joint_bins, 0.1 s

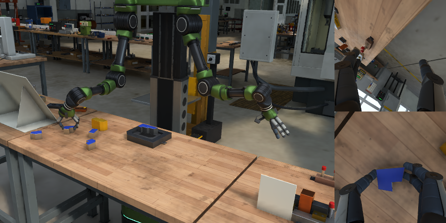R joints 1 12 80 -41 -79 -135, 527 -327 929, -28 -20 -94, -64 77 2, 52, tips 0 -35 145, 12 37 147, -12 31 146. L joints 70 22 80 -27 -95 -35, 247 825 1026, 19 62 -77, -83 -32 -46, 126, tips 0 75 145, 12 -74 147, -12 -74 147. Torso joints 783. Base. Camera 1803 992 1621, -84 -44 -32, -47 88 2

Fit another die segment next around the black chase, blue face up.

127 128 134 127 121 130 73 128 128 128 128 127 128 128 127 128 128 128 128 128 128 128 255 128 128 128 128 128 128 128 128 128 128 128 128 128
